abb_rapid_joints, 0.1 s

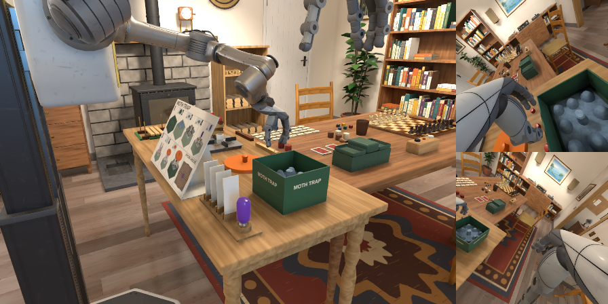R joints 35 142 -59 121 -42 26 162, 405 -497 489, 0 0 -100, 100 0 0, 104, tips 9 -10 133, 25 112 135, 7 113 135, -11 113 131. L joints 76 21 -81 85 -140 83 -83, 615 -55 171, 1 2 -100, -98 -19 -1, 48, tips 13 -19 134, 26 -83 136, 7 -83 135, -11 -43 71. Torso joints 846. Base. Camera 53 -857 487, 40 85 -34, 90 -43 -2
T_ROB_R: MoveAbsJ [35.2,142.1,-58.9,121.2,-41.7,26.5,162.4], vmax, fine, tool0;
T_ROB_R: g_MoveTo 103.7;
T_ROB_R: Set_thumb [8.8,-9.9,133.1];
T_ROB_R: Set_index [24.9,112.2,134.9];
T_ROB_R: Set_middle [6.5,112.7,135.3];
T_ROB_R: Set_ring [-11.4,113.1,131.4];
T_ROB_L: MoveAbsJ [75.9,20.7,-81.4,85.3,-139.7,82.8,-83.2], vmax, fine, tool0;
T_ROB_L: g_MoveTo 47.7;
T_ROB_L: Set_thumb [13.3,-18.8,134.2];
T_ROB_L: Set_index [25.8,-82.7,135.6];
T_ROB_L: Set_middle [6.7,-82.6,135.2];
T_ROB_L: Set_ring [-10.6,-43.1,70.9];
Set_torso [846.1];
Set_base [0.0,0.0,0.0];

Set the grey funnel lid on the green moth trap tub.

T_ROB_R: MoveAbsJ [35.3,142.1,-58.9,121.1,-41.6,26.7,162.2], vmax, fine, tool0;
T_ROB_L: MoveAbsJ [73.7,28.5,-81.5,91.6,-140.2,83.3,-81.3], vmax, fine, tool0;
T_ROB_L: g_MoveTo 48.1;
T_ROB_L: Set_thumb [13.3,-18.8,134.6];
T_ROB_L: Set_index [25.7,-82.9,135.6];
T_ROB_L: Set_middle [6.6,-82.8,135.1];
T_ROB_L: Set_ring [-10.7,-43.5,70.3];
Set_torso [845.1];
Set_base [0.0,-0.1,0.0];
